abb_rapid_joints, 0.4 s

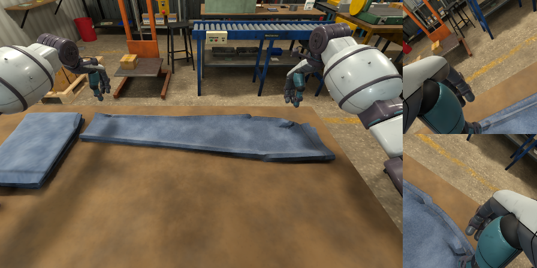R joints 88 34 -34 67 46 -94 12, 893 -376 152, -33 -2 -94, 94 0 -33, 41, tips 21 27 153, 29 89 154, 6 88 154. L joints 98 46 -61 65 61 -62 18, 962 428 147, -1 0 -100, -100 -1 1, 41, tips 21 -27 153, 30 -88 155, 6 -88 155. Torso joints 432. Base. Head 0 43. Camera 220 -1 591, 73 0 -68, 0 -100 0
T_ROB_R: MoveAbsJ [88.5,34.1,-34.3,67.2,45.9,-94.4,11.6], vmax, fine, tool0;
T_ROB_R: g_MoveTo 40.7;
T_ROB_R: Set_thumb [21.2,27.5,153.2];
T_ROB_R: Set_index [29.4,88.6,154.4];
T_ROB_R: Set_middle [6.0,88.4,154.5];
T_ROB_L: MoveAbsJ [98.0,45.6,-61.4,65.4,61.1,-61.9,17.5], vmax, fine, tool0;
T_ROB_L: g_MoveTo 40.5;
T_ROB_L: Set_thumb [21.4,-27.1,152.9];
T_ROB_L: Set_index [29.6,-87.9,155.0];
T_ROB_L: Set_middle [5.9,-88.1,154.7];
Set_torso [432.2];
Set_base [0.0,0.0,0.0];
Set_head [0.0,43.0];

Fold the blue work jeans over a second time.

T_ROB_R: MoveAbsJ [87.8,34.6,-33.6,69.3,46.0,-94.3,12.9], vmax, fine, tool0;
T_ROB_R: g_MoveTo 40.8;
T_ROB_R: Set_thumb [21.8,27.5,153.3];
T_ROB_R: Set_index [29.4,88.4,154.3];
T_ROB_R: Set_middle [6.0,88.7,154.0];
T_ROB_L: MoveAbsJ [97.7,46.5,-61.1,67.1,61.4,-62.0,18.4], vmax, fine, tool0;
T_ROB_L: g_MoveTo 40.4;
T_ROB_L: Set_thumb [21.4,-27.2,152.9];
T_ROB_L: Set_middle [6.2,-87.9,154.4];
